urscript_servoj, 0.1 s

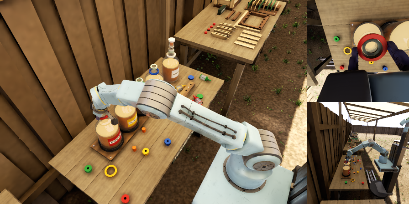R joints -29 54 -31 79 30 42 -36, 725 135 273, 34 5 -94, 15 -99 0, 61. Torso joints 592. Base. Camera 146 491 1050, 39 -55 -74, -83 -56 -3
servoj([-0.5034, 0.9496, -0.5406, 1.3792, 0.5233, 0.7341, -0.6294])
rq_move(38)
set_torso([0.592])
set_base([0.000, 0.000, 0.0000])

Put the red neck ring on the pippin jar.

servoj([-0.4931, 0.9740, -0.5189, 1.3856, 0.5480, 0.6927, -0.6323])
rq_move(59)
